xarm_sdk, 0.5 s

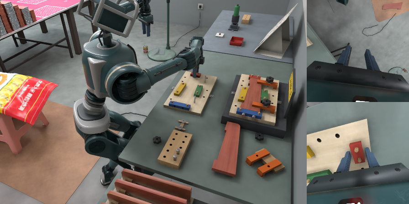R 546 58 814, 1 -1 -100, 71 70 0, 41. L 351 379 990, 0 0 -100, -17 98 0, 41. Base. Camera -154 -1099 1605, 27 75 -60, 93 -36 -3
right.set_servo_cartesian([546.3, 57.9, 813.9, 180.0, 1.1, 134.8])
right.set_gripper_position(316)
left.set_servo_cartesian([350.6, 379.0, 990.5, 179.9, -0.2, -170.0])
left.set_gripper_position(320)
base.move(0.0, 0.0, 0.0)

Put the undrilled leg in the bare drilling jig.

right.set_servo_cartesian([537.2, 20.8, 869.7, 179.9, 1.2, 129.3])
left.set_servo_cartesian([350.6, 379.1, 990.5, 179.9, -0.2, -170.0])
base.move(0.0, 0.1, 0.0)
